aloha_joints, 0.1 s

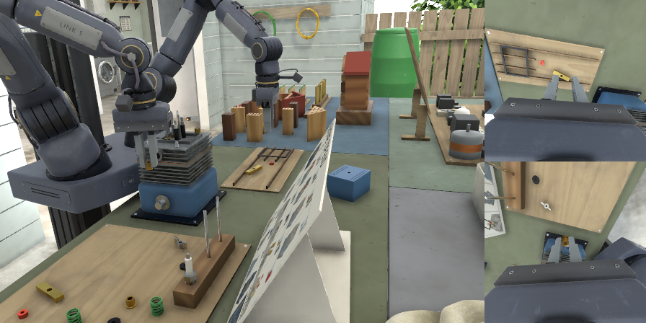R joints 34 16 50 120 -37 61 -80, 357 -195 182, 0 0 -100, -88 -47 0, 13. L joints 12 25 16 104 -32 57 -147, 445 242 154, 0 0 -100, 22 -98 0, 26. Torso joints 524. Base. Camera 926 -806 462, -45 82 -34, 88 47 -5
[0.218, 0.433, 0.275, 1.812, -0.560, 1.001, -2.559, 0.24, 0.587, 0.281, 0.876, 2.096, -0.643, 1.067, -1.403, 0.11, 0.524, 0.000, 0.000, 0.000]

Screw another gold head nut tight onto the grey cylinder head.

[0.218, 0.433, 0.275, 1.812, -0.560, 1.002, -2.559, 0.24, 0.593, 0.236, 0.959, 2.113, -0.591, 1.105, -1.531, 0.00, 0.524, 0.000, 0.000, 0.000]
